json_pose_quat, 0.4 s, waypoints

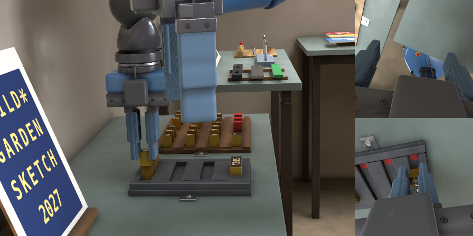R 566 -81 884, 0 0 -100, 97 -26 0, 16. L 550 265 1028, 0 0 -100, 0 -100 0, 94. Base. Camera 630 780 1125, -13 -97 -22, -99 14 -5
{"right": {"position": [0.566, -0.081, 0.884], "rotation": [0.001, -0.794, -0.607, 0.002], "gripper": 0.016}, "left": {"position": [0.550, 0.265, 1.028], "rotation": [0.000, -1.000, 0.000, 0.000], "gripper": 0.094}, "base": [0.000, 0.000, 0.000]}

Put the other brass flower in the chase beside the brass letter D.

{"right": {"position": [0.566, -0.083, 0.860], "rotation": [-0.002, -0.794, -0.607, -0.002], "gripper": 0.000}}
